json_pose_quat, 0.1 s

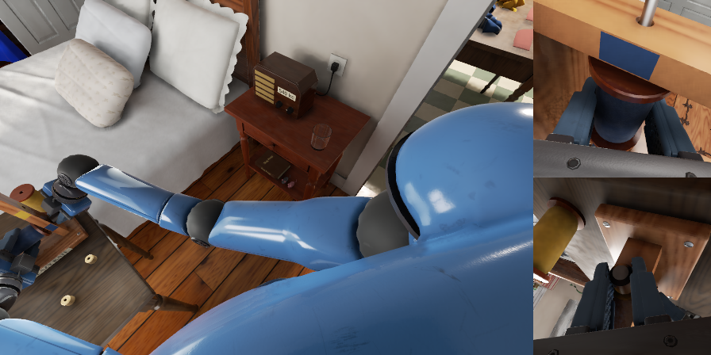R 602 328 79, 20 67 -72, -82 -29 -50, 20. L 574 417 76, 95 -8 -31, 32 11 94, 45. Base. Camera 104 -39 665, 46 -27 -85, -50 -86 0
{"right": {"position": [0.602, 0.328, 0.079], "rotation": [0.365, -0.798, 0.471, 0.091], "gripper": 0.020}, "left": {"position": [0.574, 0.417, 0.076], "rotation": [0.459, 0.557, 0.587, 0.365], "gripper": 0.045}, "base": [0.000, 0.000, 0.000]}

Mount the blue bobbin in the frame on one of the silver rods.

{"right": {"position": [0.600, 0.337, 0.080], "rotation": [0.371, -0.797, 0.467, 0.096], "gripper": 0.000}, "left": {"position": [0.573, 0.420, 0.076], "rotation": [0.462, 0.558, 0.585, 0.364], "gripper": 0.035}}
